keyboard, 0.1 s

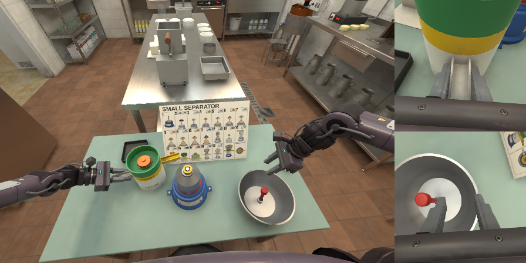R 275 542 295, -36 93 3, 15 3 99, 40. L -299 633 306, 81 50 29, 33 0 -94, 26. Base. Camera 719, 0 75 66, 100 0 0

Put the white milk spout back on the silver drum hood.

R> d18 f10 w2 k2 e5 j2 L> x26
